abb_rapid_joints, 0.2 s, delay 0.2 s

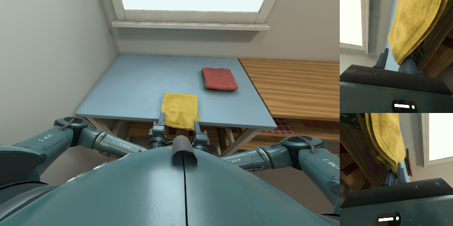R joints 49 31 -114 117 -44 -98 23, 406 -93 9, 99 2 -14, 14 -7 99, 6. L joints 49 28 -108 118 -38 -99 15, 415 67 28, 98 0 -19, -19 -4 -98, 43. Torso joints 355. Base. Head 5 52. Camera 104 7 476, 61 5 -79, 9 -100 0
T_ROB_R: MoveAbsJ [48.6,31.3,-113.7,116.8,-43.8,-98.5,22.7], vmax, fine, tool0;
T_ROB_R: g_MoveTo 6.5;
T_ROB_L: MoveAbsJ [48.5,27.7,-108.0,118.2,-38.1,-99.2,15.3], vmax, fine, tool0;
T_ROB_L: g_MoveTo 42.5;
Set_torso [354.7];
Set_base [0.0,0.0,0.0];
Set_head [5.1,51.9];

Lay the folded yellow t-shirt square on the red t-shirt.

T_ROB_R: g_MoveTo 5.2;
T_ROB_L: MoveAbsJ [50.8,29.6,-102.4,122.6,-25.8,-96.2,10.9], vmax, fine, tool0;
Set_base [0.1,0.0,0.0];
